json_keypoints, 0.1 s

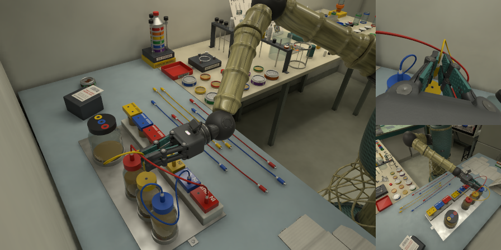R 961 115 227, 89 46 -1, 46 -89 1, 11. Camera 929 621 737, -10 -77 -63, -99 12 1
{"arm": {"points": [854.6, 59.3, 228.4, 953.8, 128.6, 226.5, 968.2, 101.1, 226.8]}}

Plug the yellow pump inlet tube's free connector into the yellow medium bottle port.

{"arm": {"points": [856.7, 58.6, 222.9, 958.5, 123.0, 221.3, 967.9, 104.9, 221.5]}}
